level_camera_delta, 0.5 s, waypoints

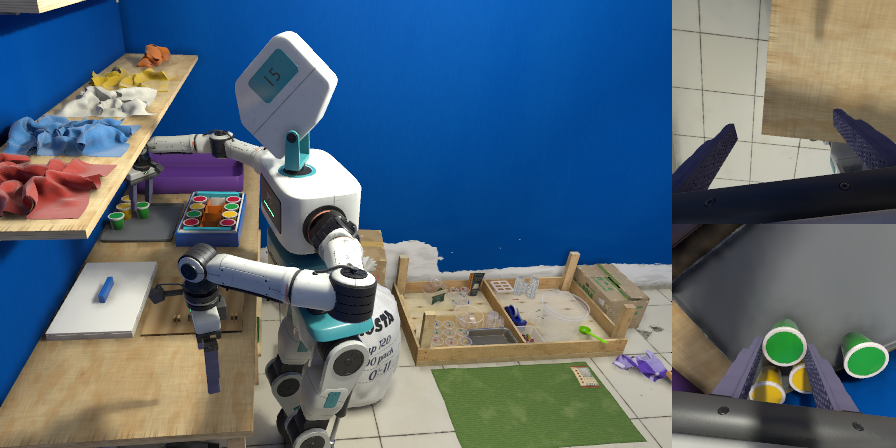R -713 892 1769, -17 98 11, -54 0 -84, 55. L -238 794 822, 0 100 0, -37 0 93, 128. Base. Camera 956, 2 47 88, 100 -5 0

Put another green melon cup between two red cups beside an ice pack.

R522427491500500500498 L500500500 B500500500
